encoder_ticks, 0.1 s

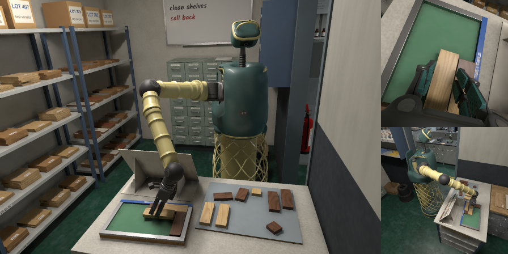R joints 110 38 35 85 92 69 137, 816 -466 71, -4 -44 -90, -100 8 0, 48. Torso joints 756. Base. Camera 1777 -174 860, -93 -10 -36, -9 99 -5
3299,2482,2441,3015,3092,2828,3602,48,756,0,0,2048

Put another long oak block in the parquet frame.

3296,2481,2440,3017,3090,2825,3607,39,756,0,0,2048
